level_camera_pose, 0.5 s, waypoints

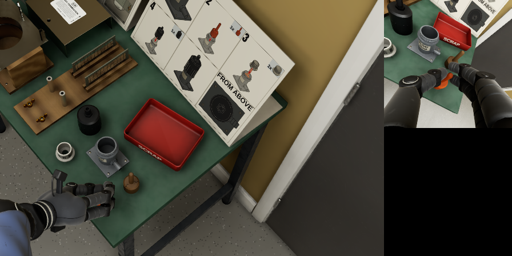R -102 1289 445, 55 66 51, 83 -37 -42, 2, tips 0 -12 178, 15 10 179, -15 15 180. Base. Camera 1376, 7 90 43, 100 -8 0
R475822361555566551583463458002t500500500i500500500m500500500 B500500500

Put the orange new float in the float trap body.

R475812362555566551583463458000t500504497i500498498m500495497
